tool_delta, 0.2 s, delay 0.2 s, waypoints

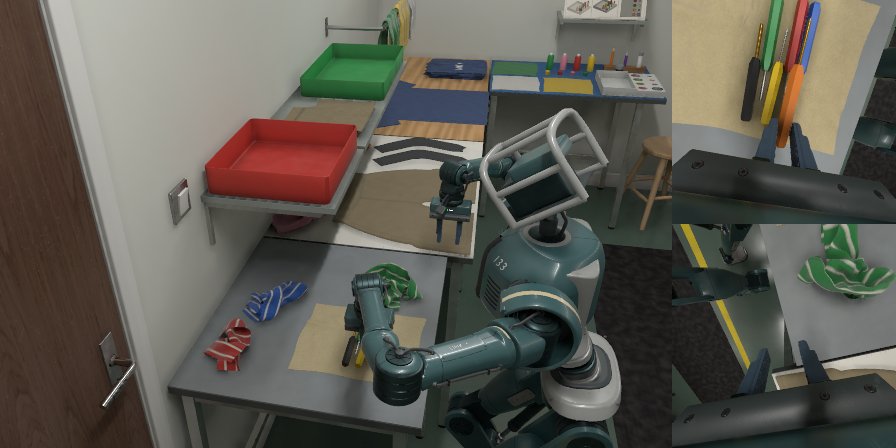R 298 945 1505, 0 100 -1, -97 0 26, 41. L 59 1024 1149, 5 98 19, 97 0 -23, 18. Base. Camera 1095, -1 51 86, 100 3 0

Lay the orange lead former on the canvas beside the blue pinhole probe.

R500500501500500501500 L504505509500500500497 B500500500
